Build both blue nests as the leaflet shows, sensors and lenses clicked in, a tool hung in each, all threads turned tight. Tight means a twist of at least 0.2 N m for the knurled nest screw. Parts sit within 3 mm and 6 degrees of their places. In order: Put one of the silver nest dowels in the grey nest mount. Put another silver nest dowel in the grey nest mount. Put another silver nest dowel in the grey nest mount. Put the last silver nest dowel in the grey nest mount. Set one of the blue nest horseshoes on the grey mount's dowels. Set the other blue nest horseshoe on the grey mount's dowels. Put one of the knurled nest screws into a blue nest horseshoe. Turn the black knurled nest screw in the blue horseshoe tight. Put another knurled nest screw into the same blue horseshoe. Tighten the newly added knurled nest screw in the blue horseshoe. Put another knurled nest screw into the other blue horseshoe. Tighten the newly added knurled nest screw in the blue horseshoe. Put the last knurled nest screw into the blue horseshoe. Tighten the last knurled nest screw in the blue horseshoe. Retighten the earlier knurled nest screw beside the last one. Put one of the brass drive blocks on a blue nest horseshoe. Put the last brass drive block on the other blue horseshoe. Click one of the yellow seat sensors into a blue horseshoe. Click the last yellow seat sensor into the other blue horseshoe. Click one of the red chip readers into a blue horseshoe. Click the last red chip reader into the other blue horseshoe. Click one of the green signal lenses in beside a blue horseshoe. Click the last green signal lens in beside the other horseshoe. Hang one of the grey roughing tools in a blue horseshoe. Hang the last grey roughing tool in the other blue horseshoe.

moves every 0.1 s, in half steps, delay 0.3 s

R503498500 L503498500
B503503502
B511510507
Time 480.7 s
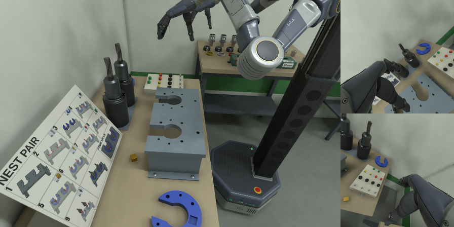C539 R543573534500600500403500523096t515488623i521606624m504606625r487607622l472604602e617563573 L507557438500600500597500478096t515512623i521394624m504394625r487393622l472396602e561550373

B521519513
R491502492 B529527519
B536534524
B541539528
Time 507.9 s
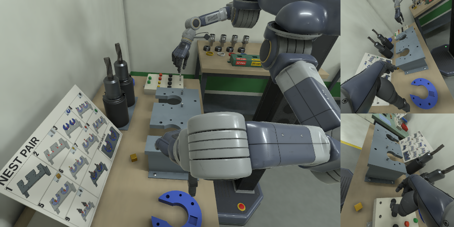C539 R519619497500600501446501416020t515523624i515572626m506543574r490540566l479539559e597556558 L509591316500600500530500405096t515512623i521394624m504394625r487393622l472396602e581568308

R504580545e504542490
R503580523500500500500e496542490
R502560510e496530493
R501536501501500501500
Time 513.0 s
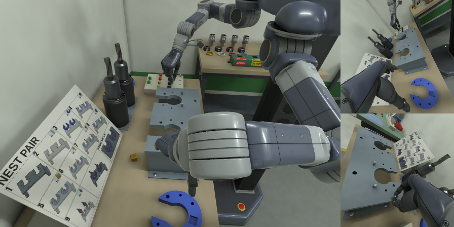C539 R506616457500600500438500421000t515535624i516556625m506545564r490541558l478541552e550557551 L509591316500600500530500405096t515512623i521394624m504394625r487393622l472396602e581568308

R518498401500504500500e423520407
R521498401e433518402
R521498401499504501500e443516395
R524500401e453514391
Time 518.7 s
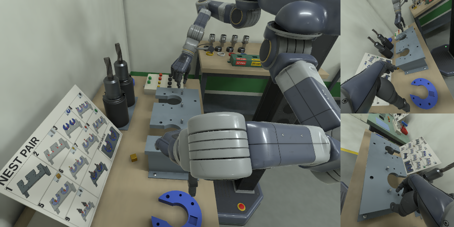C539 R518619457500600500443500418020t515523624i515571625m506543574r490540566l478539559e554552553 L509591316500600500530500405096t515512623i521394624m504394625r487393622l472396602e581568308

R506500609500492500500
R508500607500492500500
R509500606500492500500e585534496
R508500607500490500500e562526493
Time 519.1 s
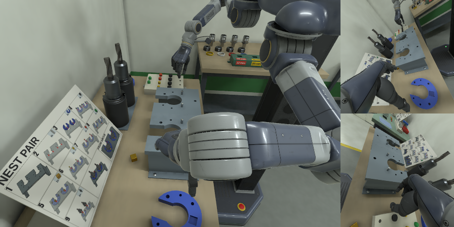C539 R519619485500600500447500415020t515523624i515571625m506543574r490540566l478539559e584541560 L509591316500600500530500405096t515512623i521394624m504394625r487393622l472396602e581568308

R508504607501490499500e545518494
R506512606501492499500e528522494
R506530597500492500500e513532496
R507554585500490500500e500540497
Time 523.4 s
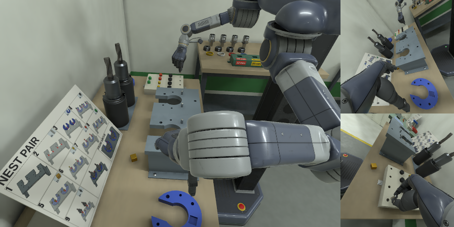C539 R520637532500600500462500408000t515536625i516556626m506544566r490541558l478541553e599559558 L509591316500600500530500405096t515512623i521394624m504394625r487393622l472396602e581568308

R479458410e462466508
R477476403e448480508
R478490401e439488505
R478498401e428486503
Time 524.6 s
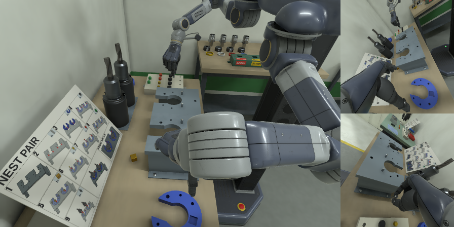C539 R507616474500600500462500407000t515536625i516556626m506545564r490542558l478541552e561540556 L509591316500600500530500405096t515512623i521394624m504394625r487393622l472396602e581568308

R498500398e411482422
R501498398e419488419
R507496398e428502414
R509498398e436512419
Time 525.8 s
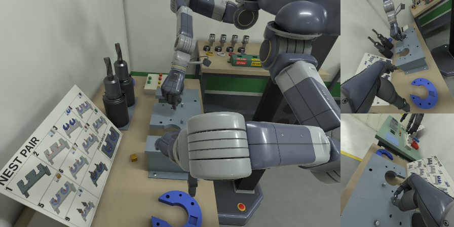C539 R509617402500600500462500408000t515536625i516556626m506545564r490542558l478541552e511539497 L509591316500600500530500405096t515512623i521394624m504394625r487393622l472396602e581568308

R517500408e504514409
R514502419
R510512452
R504518484
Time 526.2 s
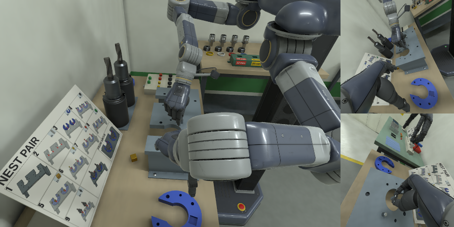C539 R512617379500600500462501408000t515536625i516556626m506545564r490542558l478541552e510543476 L509591315500600500530500405096t515512623i521394624m504394625r487393622l472396602e581568308

R501514501
hold
hold
hold
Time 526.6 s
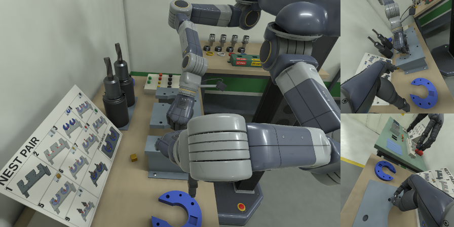C539 R514620369500600500462500408000t515536625i516556626m506545564r490542558l478541552e511546469 L509591315500600500530500405096t515512623i521394624m504394625r487393622l472396602e581568308

hold
hold
L503498503
hold
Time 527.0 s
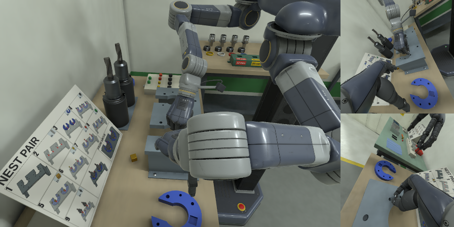C539 R514620370500600500462500408000t515536625i516556626m506545564r490542558l478541552e511546469 L509591316500600500530500405096t515512623i521394624m504394625r487393622l472396602e581568308

hold
R503502503497500500500
R501508504494500503500
R501510504
R503510503
R503512503
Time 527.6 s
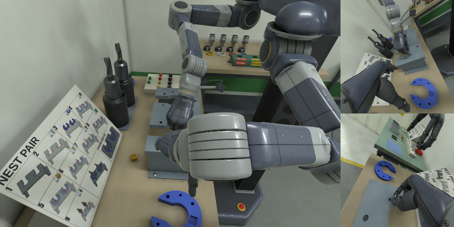C539 R514621370500600498462498408000t515536625i516556626m506545564r490542558l478541552e511547470 L509591315500600500530500405096t515512623i521394624m504394625r487393622l472396602e581568308

R503514503
R503514503e501506496
R503514503e501506496
Re501504493
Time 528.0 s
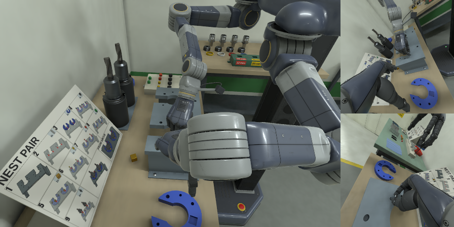C539 R514623370499600498462497408000t515536625i516556626m506545564r490542558l478541552e511549470 L509591316500600500530500405096t515512623i521394624m504394625r487393622l472396602e581568308

hold
hold
R501500501
hold
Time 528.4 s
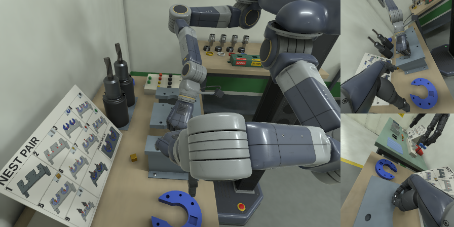C539 R514626370499600498462497408000t515536625i516556626m506545564r490542558l478541552e511549469 L509591316500600500530500405096t515512623i521394624m504394625r487393622l472396602e581568308

Lr500502500
Li501500500m501500500r500520501l501508504
Li502500500r501552487l503537506
Lm502500500r502563457l507561486
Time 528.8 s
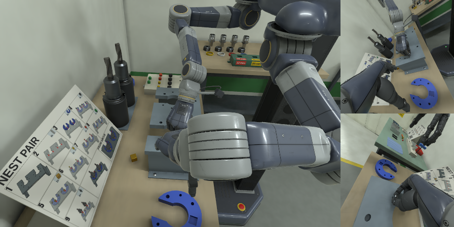C539 R514626370499600498462497408000t515536625i516556626m506545564r490542558l478541552e511549469 L509591316500600500530500405096t515512623i521394624m504394625r487394622l472396602e581568308

Li502500500r502543447l506555457
Lr502515460l504527453
Lr501501486l501504471
Lr500500498l500499493
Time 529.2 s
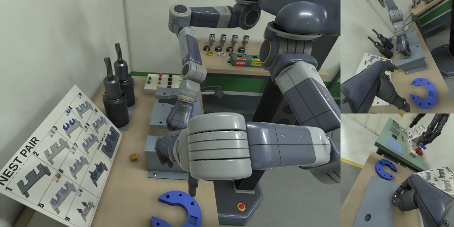C539 R514626370499600498462497408000t515536625i516556626m506545564r490542558l478541552e511549469 L509591316500600500530500405096t515512623i523394624m506394625r489455595l476448601e581568308

Rt500506498i501494498r500501500 L503496503t500496501i500507501m500504500r500500497l501499497
Rt500502499i500498499r500501500 L503486503t500488501i500515501m500512500e503478494
Rt500499500i500501500r500499500 L503472506t500489501m500512500e507460490
Rt500498500i500502500r500499500 L510464527500508500500t500492500i500504500m500511500e504470493
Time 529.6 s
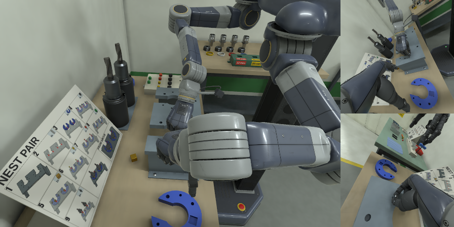C539 R514626370499600498462497408000t515536625i516556626m506545564r490542558l478541552e511549469 L509591316500600500530500405096t515512623i524396625m506395625r490460569l479461561e581568308

R503496503t500497500i499503500 L519470549500518500500t500495500i500502500m500505500e507478496
R503484503t500496500i499504500 L521508556500528500500t500496500i500503500m500501500e507490498
R501470501t500489500i499512500m500500502r500500503l500500502 L519550555500536500500t500489501i500507500m500504500r500499498l500500499e500514503
R501444504i499512500m500497505r500499504l501498505 L515580539500532500500t500496500i500501500m500502500r500499500l500501500e494540509
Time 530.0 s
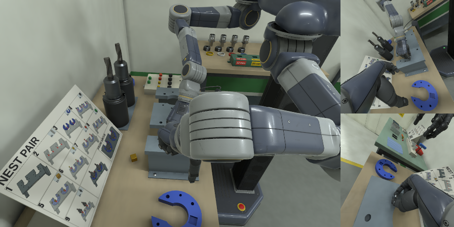C539 R514626370499600498462497408003t515534625i516558626m506545564r490541558l478541552e511550469 L510586319500600500525500403077t515500624i524408626m506408625r490460566l479461559e582562306

R503420508 L509596522500526500500t500501500i500498500m500501500e496550513
R503406520m500498504l500500503 L504602513501520501500r500500501l500500501e495548514
R505404535r500500502l500500502 L504602507501518501500e495544514
R505412555m500500502r500500502l500500502 L504602504500518500500e489540514
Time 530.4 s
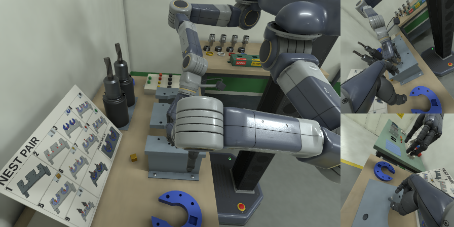C539 R514614371499600497462497408018t515523625i515570626m506542569r490540562l479540557e511542472 L514601329500600500500500400068t515493625i524411626m506411625r490460566l479461559e583568308

R506426575501500499500m500500502r500500502l501499502 L503602503500518500500e486536514
R506446589r500500502 L501600504499520501500e480534514
R507462599m500501502r500500502 L501600501499522501500e476532516
R508480605 L501594501500522500500e472528515
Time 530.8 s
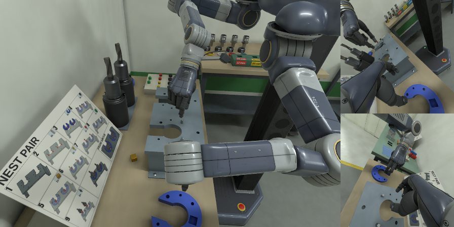C539 R514595382498600497462497408019t515522625i515572626m506542571r490540564l479540559e511530485 L514625330500600501486501401072t515497625i524410626m506410625r490460566l479461560e581577311

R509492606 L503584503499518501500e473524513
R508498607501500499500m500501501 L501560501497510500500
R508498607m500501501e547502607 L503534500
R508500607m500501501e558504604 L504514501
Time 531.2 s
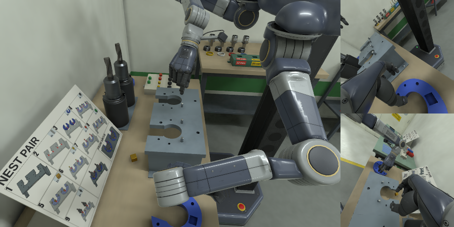C539 R515590404499600498462497408020t515522625i515572626m507542573r490540566l479539560e516526507 L514646330500600501470501405072t515497625i524410626m506410625r490460566l479461560e576584314

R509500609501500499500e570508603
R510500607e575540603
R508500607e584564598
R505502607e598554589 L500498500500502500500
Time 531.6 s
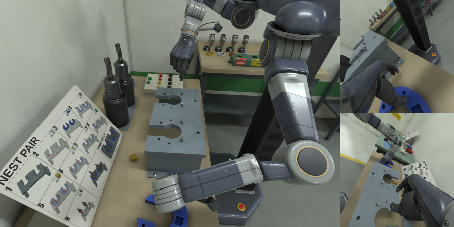C539 R517589428499600498462498408020t515522625i515572626m507543574r490540566l479539559e529527531 L514651330500600500469500405072t515497625i524410626m506410625r490460566l479461560e575585315

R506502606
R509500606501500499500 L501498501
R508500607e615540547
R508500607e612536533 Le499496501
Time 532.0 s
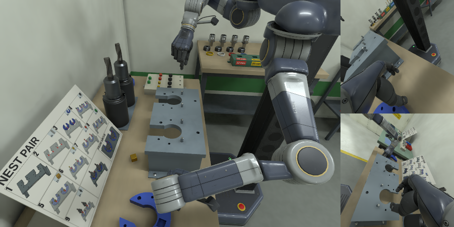C539 R518590452499600498461498408020t515522625i515572626m507543574r490540566l479539559e551538551 L514651330501600500468500405072t515497625i524410626m506410625r490460566l479461560e575585315

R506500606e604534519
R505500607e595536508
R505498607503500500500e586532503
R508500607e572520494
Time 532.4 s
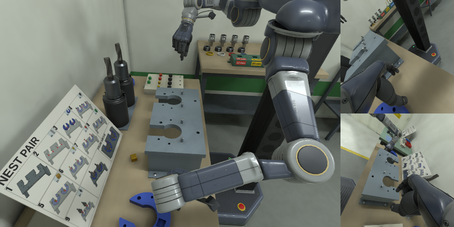C539 R519590472499600498461498408020t515522625i515572626m507543574r490540566l479539560e571545559 L514651330500600500468500405072t515497625i524410626m506410625r490460566l479461560e574584316

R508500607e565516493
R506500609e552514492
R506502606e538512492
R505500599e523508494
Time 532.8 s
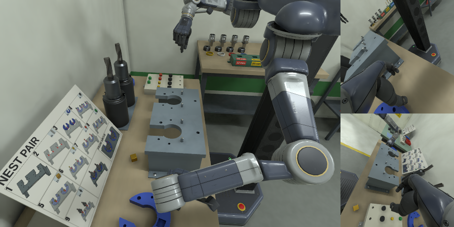C539 R520589499499600499461499408020t515522625i515572626m507543574r490540566l479539560e595553559 L514651330500600500468500405072t515497625i524410626m506410625r490460566l479461560e574585315

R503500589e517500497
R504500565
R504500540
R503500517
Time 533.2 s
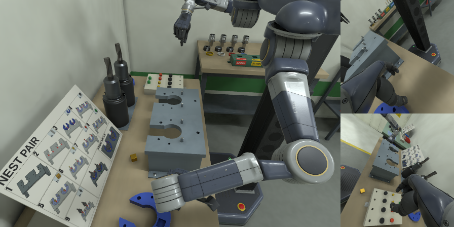C539 R521590521499600499462499408020t515522625i515572626m507543574r490540566l479539559e602555558 L514651330501600500468500405072t515497625i524410626m506410625r490460566l479461560e574585315

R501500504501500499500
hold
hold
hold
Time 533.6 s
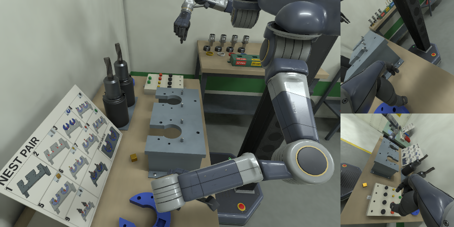C539 R521590526500600499462499408020t515522625i515572626m507543574r490540566l479539560e602555558 L514651330501600500468500405072t515497625i524410626m506410625r490460566l479461560e575585315

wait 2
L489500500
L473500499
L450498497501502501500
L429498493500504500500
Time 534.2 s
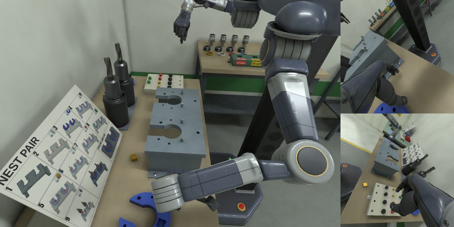C539 R521590526500600500462500408020t515522625i515572626m507543574r490540566l479539560e602555558 L514651330501600500468500405072t515497625i524410626m506410625r490460566l479461560e573585315

L419500492499504501500
L423500493499504501500e410476521
L445498497e431478520
L467498499
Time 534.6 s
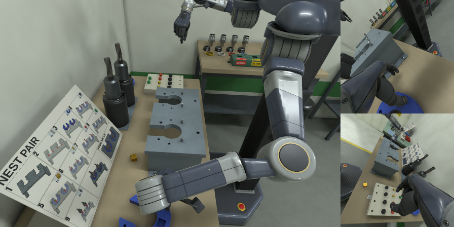C539 R521590526500600500462500408020t515522625i515572626m507543574r490540566l479539560e602555558 L501651329501600500466501406072t515497625i524410626m506410625r490460566l479461560e557583318

L487498499
hold
L501498499
hold
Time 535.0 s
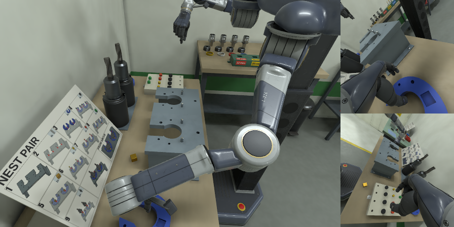C539 R521590526500600500462500408020t515522625i515572626m507543574r490540566l479539560e602555558 L490651329501600500465500406072t515497625i524410626m506410625r490460566l479461560e547579321

hold
hold
hold
L503506500t500496500i500504500m500504500
L503514500m500505500
